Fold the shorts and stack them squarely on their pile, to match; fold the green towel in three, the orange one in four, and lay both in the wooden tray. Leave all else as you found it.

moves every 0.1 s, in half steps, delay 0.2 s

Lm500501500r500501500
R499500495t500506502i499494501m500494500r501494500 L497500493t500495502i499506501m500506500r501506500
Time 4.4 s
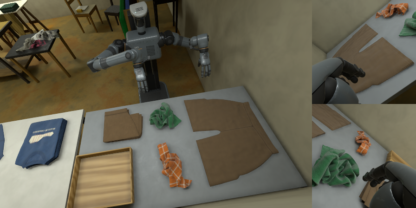C556 R458697427500600499518499402096t517487622i529606624m506607625r482607621e366670457 L567703459499600500483500598096t517513622i529394623m506393625r482393621e574710552

R497502486500502500500t500511502i499489501m500488500r501488500 L492500483500502500500t500489502i499511501m500512500r501511500
R491504476500504500500t500512501i499489501m500488500r501489500 L484500469500504500500i499511501m500512500r501512500
R489506468500504500500t500512500i499488500m500488500r501489500 L475502457500504500500t500489500i499512500m500512500r501512500
R487506457500506500500t500510500i499488500m500488500r501488500 L468502445500506500500t500490500i499512500m500512500r501512500
R484508446500508500500t500511500i499489500m500488500r501489500 L462502432500506500500t500490500i499511500m500512500r501512500
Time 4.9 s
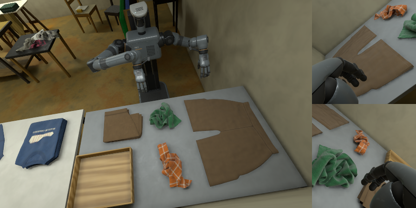C556 R457698424500600499516499401079t517499624i528594625m506595625r483595621e366670457 L564703454499600500484500599080t517502624i528406625m506406625r483406621e575709550

R483508440500508500500t500502500i500501500m500500499r501494500 L459502426498508499500t500489500i500504500m500505500r500505500
R483508440500508500500t500512500i500496500m500498500r500495500 L460502424498508499500i500505500m500505500r500505500
R482508442500508500500t500501500i500497500m500497500r500498500 L460502424497508501500t500498500m500502500
R483508443500508500500t500503500r500497500 L457502425499508502500t500487499i499511499m500507499
R483508443500508500500m500499500 L457502425499508502500t500501500i500501500m500501500
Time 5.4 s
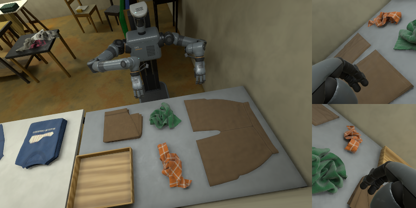C556 R452700409500600500509500400055t517513624i527583625m506585624r484582621e366671457 L554703435500600501491499600052t517487624i527419625m506419625r484419621e577700536

R484508441498508499500t501514498i499493499m500497499 L458502423497508501500t500489498i500505499m500504499
R483508440498508499500t500501500i500498500m500497500 L457502425497508501500t500504500i500496500m500499500
R482508442499508502500t500507499i500495499m500496500 L457502425498508499500
R483508443499508502500t499495500i500502500m500499500 L455502423498508499500
R483508443498508499500 L455504423499508502500
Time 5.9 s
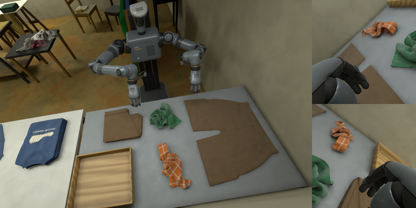C556 R448702394500600500502500400042t518520623i526577625m506580624r484580621e368672456 L543704416500600500498500600040t517480623i526425624m506423624r484420621e573698515

R483508443498508499500m500501500 L457504425499508502500
R482506442500508500500 L457502425498508499500
R484506446500508500500 L460502431498508499500
R488506455498508499500 L465502441497508501500
R490504466 L474502454
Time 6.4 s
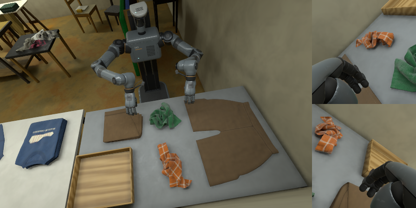C556 R443704376500600501494501400047t517515623i526579625m506579624r484580621e373673454 L530705393500600501506499600048t517485624i526421624m506421624r484420621e562696496

R491502476499504502500 L480500467500504500500
R497502486 L488500481500502500500
R499500495
hold
hold
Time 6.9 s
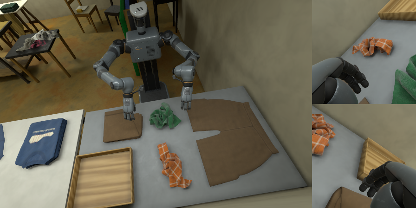C556 R441705369500600500490500401047t516515623i526579625m506579624r484580621e378673452 L525705384500600501510499599048t517485624i526421624m506421624r484420621e553693487

hold
R499494502 L500494500
R500482500e500488500 L500482500e500484500
R500464500e500472500 L500464500e498468499
R501452503e500458500 L499450502e498456499
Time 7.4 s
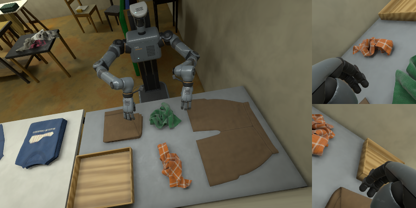C556 R441704369500600500490500401047t516515623i526579625m506579624r484580621e378673452 L525704384500600500510500600048t517485624i526421624m506421624r484420621e553693487

R501448503e500454500 L499448502e498452499
R500452500e500454500 L499450502e500454500
R500458500e499456502 L500458500e502458501
R500466500e497464501 L500468500e502464501
R500472500e497468501 L500472500e501468503
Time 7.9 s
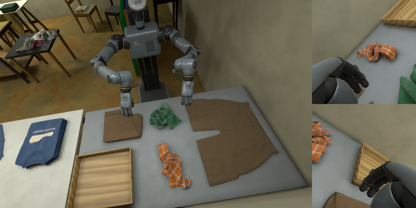C556 R441692369500600500490500401047t516515623i526579625m506579624r484580621e378662452 L525692384500600500510500600048t517485624i526421624m506421624r484420621e553682486

R500482500e497476501 L500482500e501476503
L500494500
hold
hold
hold
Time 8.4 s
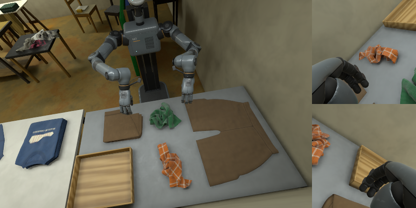C556 R441686369500600500490500401047t516515623i526579625m506579624r484580621e378655452 L525686384500600500510500600048t517485624i526421624m506421624r484420621e553675487

hold
B500500504
B500500513
B500500526
R506500501 L503500502 B500500540
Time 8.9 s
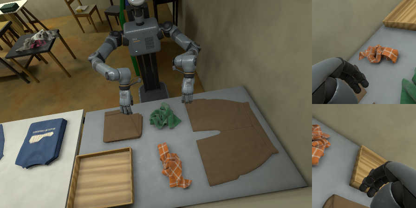C556 R442686369500600500490500400047t516515623i526579625m506579624r484580621e378655452 L526686384500600500509500600048t517485624i526421624m506421624r484420621e553675487

L507500504 B500500551
R506498501 B500500560
B500500567
R502500501 B500500572
L502498501 B500500575
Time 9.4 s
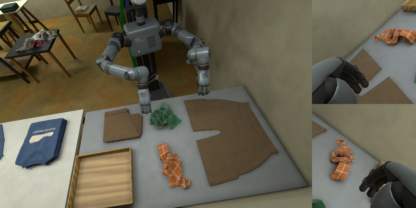C556 R475686370500600500508500400047t516515623i526579625m506579624r484580621e395655442 L555687401500600500492500600048t517485624i526421624m506421624r484420621e562675504

B500500577
B500500576
B500500572
B500500566
B500500558
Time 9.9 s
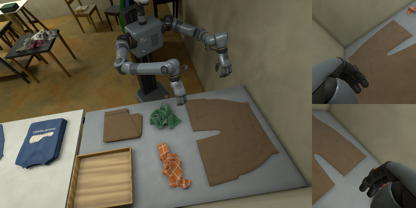C556 R526687385500600500535500406047t516515623i526579625m506579624r484580621e428655431 L594687437500600500464500593048t517485624i526421624m506421624r484420621e572675538

L497500498 B500500548
R497498498 L497500498 B500500537
B500500525
R495500497 L497498498 B500500513
R495500497 L496498495 B502500502
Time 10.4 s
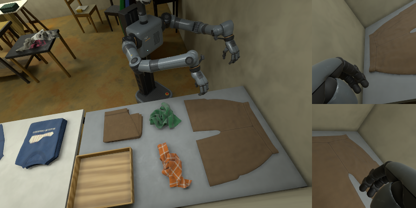C556 R556686403499600500552500415047t516515623i526579625m506579624r484580621e453655430 L613687466500600500447500585048t517485624i526421624m506421624r484420621e572675563

B508500495
B516500491
B524500487
B531500484
B537499481
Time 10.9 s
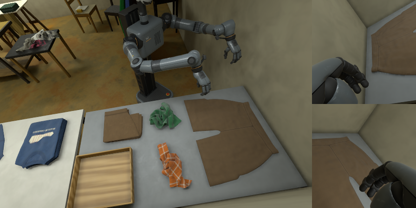C556 R558686399500600500552500415047t516515623i526579625m506579624r484580621e457655427 L615686462500600500447500585048t517485624i526421624m506421624r484420621e575675562

B543499478
R497500498 L498500496 B549499476
B554499475
B558498472
R502502497 B561498470
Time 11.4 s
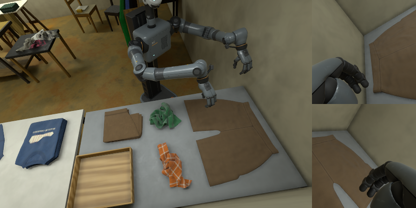C556 R562686375500600500545500411047t516515623i526579625m506579624r484580621e463655412 L624686433500600500454500589048t517485624i526421624m506421624r484420621e590675538

B563498470
B564498471
B564498470
B562498471
B560498472
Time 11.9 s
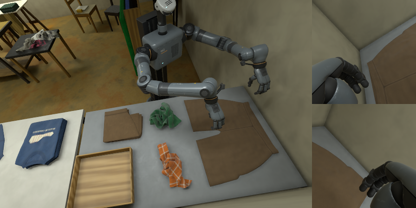C556 R565686342500600500536500407047t516515623i526579625m506579624r484580621e471655388 L633686394500600500464500593048t517485624i526421624m506421624r484420621e611675498

B558498473
B554499474
B549499477
B544499479
B537499481
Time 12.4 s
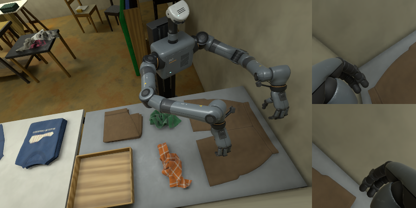C556 R564687305500600500525500403047t516515623i526579625m506579624r484580621e476655364 L638687348500600500475499597048t517485624i526421624m506421624r484420621e627675458

R500498504 L500496504 B530499486
B523500490
B516500494
B508500496
hold
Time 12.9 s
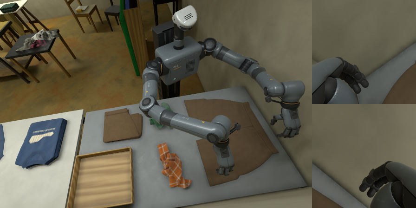C556 R562687288500600500519500402047t516515623i526579625m506579624r484580621e477655349 L638687326500600501481499598048t517485624i526421624m506421624r484420621e635675433

hold
hold
hold
hold
hold
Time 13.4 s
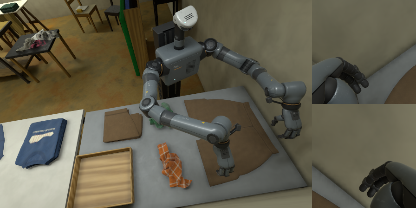C556 R562686286500600500518500402047t516515623i526579625m506579624r484580621e478655348 L638686325500600500481500598048t517485624i526421624m506421624r484420621e636675431

hold
R499500502 L499500502
R501508498 L507508500
R502520492 L518520497
R504532486 L528532496
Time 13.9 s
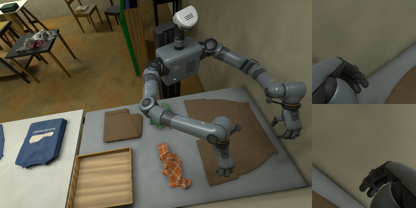C556 R562687286500600500518500402047t516515623i526579625m506579624r484580621e477655348 L638687324500600500481500598048t517485624i526421624m506421624r484420621e636675431

R505542484 L537542497
R506554483500498500500 L543554496
R505564480 L548566494
R505570480 L545572495
R504572482498498499500 L543572496
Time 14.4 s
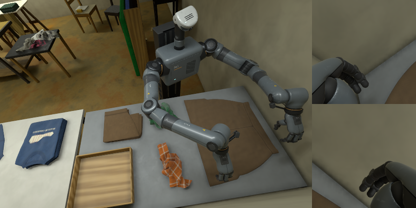C556 R563696283499600500519500402047t516515623i526579625m506579624r484580621e479659348 L646696323500600500481500598048t517485624i526421624m506421624r484420621e635678432

R504574486 L535572496498502499500
R503574488 L531572495
R502574489 L525574497
R502574492500498500500 L520574498
R501576494 L514578497
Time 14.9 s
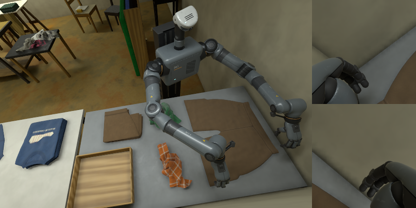C556 R565718277500600500520500402047t516515623i526579625m506579624r484580621e482667348 L658718322500600500482500598048t517485624i526421624m506421624r484420621e634683432

R499578497 L511578497
R501568498 L507568500
R499556497 L504556500
R500542500 L503542499
R497530501 L502530501
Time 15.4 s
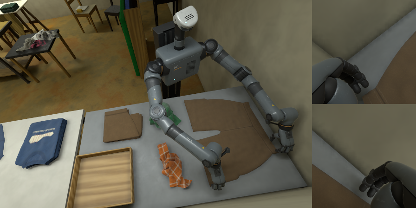C556 R565738276500600500521500402047t516515623i526579625m506579624r484580621e486675350 L661738321500600500482500598048t517485624i526421624m506421624r484420621e630689430

R499516502 L500516500
hold
hold
hold
hold
hold
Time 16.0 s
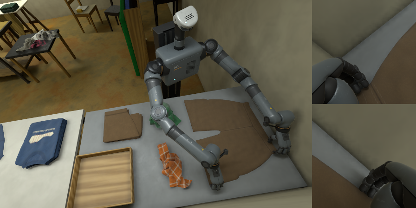C556 R565744276500600500521500402047t516515623i526579625m506579624r484580621e488678351 L661744321500600500482500598048t517485624i526421624m506421624r484420621e628691429

R501498498
hold
R500498500
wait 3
R500502500 L499502502
R500506500 L499504502
R499506502 L500506500
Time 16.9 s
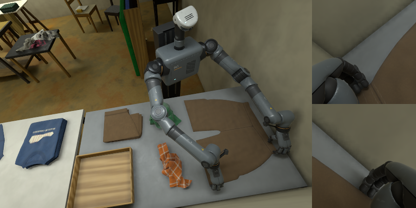C556 R565743276500600500521500402047t516515623i526579625m506579624r484580621e488678351 L661743321500600500482500598048t517485624i526421624m506421624r484420621e628691429

R499506502 L500506500
R500506500 L500506500
R500506500 L500506500
R500506500 L500506500
R500508500 L498506499
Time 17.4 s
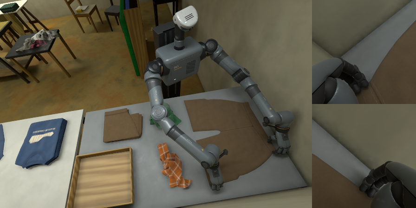C556 R565745276500600500521500402047t516515623i526579625m506579624r484580621e488678351 L661745321500600500482500598048t517485624i526421624m506421624r484420621e627691429

R500508500 L498506499
L500508500
Rt501499501m500500501 L500508500
L501508498
R500510500m500501501
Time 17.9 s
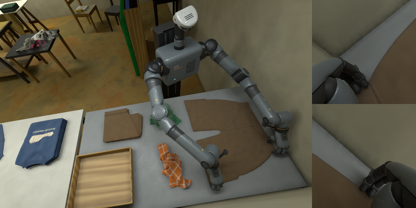C556 R565745276500600500521500402048t516515623i526579624m506579624r484580621e489678351 L661746321500600500482500598048t517485624i526421624m506421624r484420621e627692429

R500510500 L500508500m500499501
hold
hold
Rt500505500i500495500m500495500r500495500 Lt500495500i500505500m500505500r500505500
hold
Ri500495500m500495500r500495500 Lt500495500m500505500r500505500
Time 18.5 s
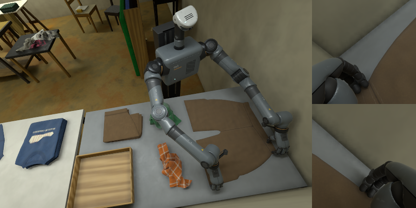C556 R565745276500600500521500402047t517515624i526579625m506579625r485579621e489678351 L661747321500600499482501598047t517485624i526421624m506422625r484420621e627692428

Rt500505500i500495500m500495500r500495500 Lt500495500i500504500m500505500r500505500
Rt500505500i500496500m500495500r500495500 L501510498i500504500m500505500r500505500
Rt500506499i500495500m500495500r500494500 Lt500495500i500504500m500505500r500505500
Rt501507499i500495500m500495500r500494500 Lt500495500i500504500m500505500r500505500
Ri500495500m500495500r501494500 Lt500494500i500504500m500505500r500505500
